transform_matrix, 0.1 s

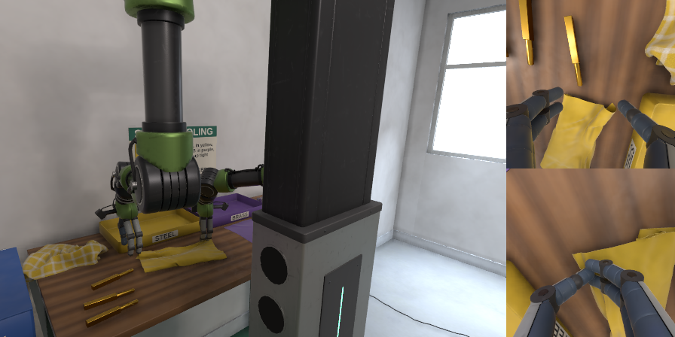R 433 -97 870, 0 0 -100, -94 34 0, 0, tips 0 -4 142, 12 2 145, -12 2 145. L 440 166 916, -9 0 -100, 100 -2 -9, 75, tips 0 46 146, 12 -45 147, -12 -46 147. Base. Camera -428 457 1344, 73 -66 -21, -66 -75 4
right matrix: -0.339 -0.941 0.001 0.433 -0.941 0.339 0.003 -0.097 -0.003 0.000 -1.000 0.870; gripper: 0.000; thumb: 0.000 -0.004 0.142; index: 0.012 0.002 0.145; middle: -0.012 0.002 0.145
left matrix: 0.023 0.996 -0.087 0.440 1.000 -0.023 0.001 0.166 -0.001 -0.087 -0.996 0.916; gripper: 0.075; thumb: 0.000 0.046 0.146; index: 0.012 -0.045 0.147; middle: -0.012 -0.046 0.147
base: 0.000 0.000 0.000

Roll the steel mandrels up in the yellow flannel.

right matrix: -0.339 -0.941 0.000 0.413 -0.941 0.339 0.003 -0.094 -0.003 0.001 -1.000 0.888; gripper: 0.036; thumb: 0.000 -0.027 0.145; index: 0.012 0.027 0.147; middle: -0.012 0.026 0.147
left matrix: 0.084 0.994 -0.075 0.425 0.996 -0.084 0.006 0.144 0.000 -0.075 -0.997 0.910; gripper: 0.055; thumb: 0.000 0.034 0.146; index: 0.012 -0.033 0.147; middle: -0.012 -0.035 0.147
